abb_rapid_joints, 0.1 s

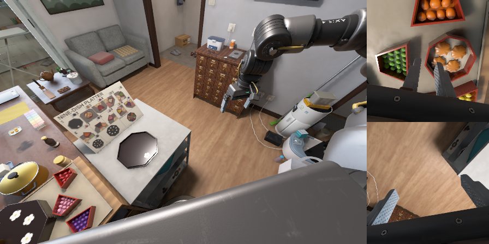R joints 121 49 -119 120 -76 15 158, 454 -343 364, 0 0 -100, 0 100 0, 110. L joints 84 119 -122 58 -59 21 53, -66 824 186, 0 0 -100, -33 94 0, 24. Torso joints 820. Base. Head -14 52. Camera 122 -18 769, 60 -15 -79, -24 -97 0
T_ROB_R: MoveAbsJ [121.4,48.8,-119.2,119.7,-75.9,15.2,157.6], vmax, fine, tool0;
T_ROB_R: g_MoveTo 110.0;
T_ROB_L: MoveAbsJ [84.1,119.2,-121.6,57.7,-59.2,21.4,53.0], vmax, fine, tool0;
T_ROB_L: g_MoveTo 24.4;
Set_torso [820.5];
Set_base [0.0,0.0,0.0];
Set_head [-13.8,52.2];

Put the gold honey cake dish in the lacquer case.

T_ROB_R: MoveAbsJ [121.4,48.8,-119.2,119.8,-75.9,15.2,157.7], vmax, fine, tool0;
T_ROB_L: MoveAbsJ [86.5,118.6,-124.7,56.5,-58.0,21.4,53.1], vmax, fine, tool0;
